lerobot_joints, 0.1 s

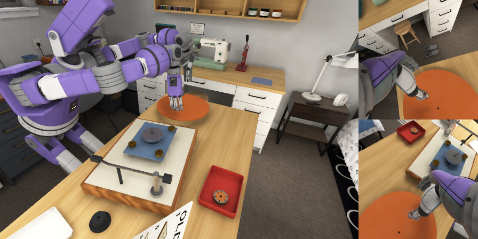R joints 135 -4 -90 63 89 -100 155, 567 111 999, 13 45 -88, 12 -89 -44, 72, tips 15 4 124, 21 91 125, 4 91 125, -12 91 122. L joints 142 62 -99 89 87 -100 122, 546 362 1009, 15 -43 -89, 5 -89 44, 72, tips 15 -4 125, 21 -91 126, 4 -91 125, -12 -91 122. Torso joints 354. Base. Camera 741 -649 1423, -19 80 -56, 97 25 3
{"right_j1.pos": 134.7, "right_j2.pos": -4.4, "right_j3.pos": -90.5, "right_j4.pos": 63.2, "right_j5.pos": 88.7, "right_j6.pos": -99.9, "right_j7.pos": 154.6, "right_grip.pos": 75, "right_thumb_x.pos": 15.3, "right_thumb_y.pos": 3.6, "right_thumb_z.pos": 124.3, "right_index_x.pos": 20.8, "right_index_y.pos": 90.7, "right_index_z.pos": 125.4, "right_middle_x.pos": 4.3, "right_middle_y.pos": 90.7, "right_middle_z.pos": 125.2, "right_ring_x.pos": -12.1, "right_ring_y.pos": 91.3, "right_ring_z.pos": 121.9, "left_j1.pos": 142.4, "left_j2.pos": 62.0, "left_j3.pos": -98.6, "left_j4.pos": 89.0, "left_j5.pos": 87.0, "left_j6.pos": -99.9, "left_j7.pos": 121.7, "left_grip.pos": 75, "left_thumb_x.pos": 15.2, "left_thumb_y.pos": -3.8, "left_thumb_z.pos": 124.6, "left_index_x.pos": 20.8, "left_index_y.pos": -90.5, "left_index_z.pos": 125.9, "left_middle_x.pos": 3.9, "left_middle_y.pos": -90.6, "left_middle_z.pos": 125.3, "left_ring_x.pos": -12.2, "left_ring_y.pos": -91.3, "left_ring_z.pos": 121.9, "t1.pos": 353.9, "forward.pos": 0.0, "left.pos": 0.0, "turn_left.pos": 0.0}

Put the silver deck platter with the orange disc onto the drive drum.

{"right_j1.pos": 131.4, "right_j2.pos": -4.1, "right_j3.pos": -91.9, "right_j4.pos": 64.9, "right_j5.pos": 86.7, "right_j6.pos": -97.2, "right_j7.pos": 157.6, "right_grip.pos": 75, "right_thumb_x.pos": 15.2, "right_thumb_y.pos": 4.2, "right_thumb_z.pos": 124.4, "right_index_x.pos": 20.8, "right_index_y.pos": 90.5, "right_index_z.pos": 125.4, "right_middle_x.pos": 4.2, "right_middle_y.pos": 90.5, "right_middle_z.pos": 125.1, "right_ring_x.pos": -12.1, "right_ring_y.pos": 91.1, "right_ring_z.pos": 121.9, "left_j1.pos": 138.6, "left_j2.pos": 63.1, "left_j3.pos": -100.4, "left_j4.pos": 89.7, "left_j5.pos": 85.9, "left_j6.pos": -95.7, "left_j7.pos": 124.2, "left_grip.pos": 75, "left_thumb_x.pos": 15.3, "left_thumb_y.pos": -3.5, "left_thumb_z.pos": 124.6, "left_index_x.pos": 20.8, "left_index_y.pos": -90.7, "left_index_z.pos": 125.9, "left_middle_x.pos": 3.9, "left_middle_y.pos": -90.6, "left_middle_z.pos": 125.6, "left_ring_x.pos": -12.2, "left_ring_y.pos": -91.1, "left_ring_z.pos": 121.9, "t1.pos": 354.3, "forward.pos": 0.1, "left.pos": -0.1, "turn_left.pos": 0.0}
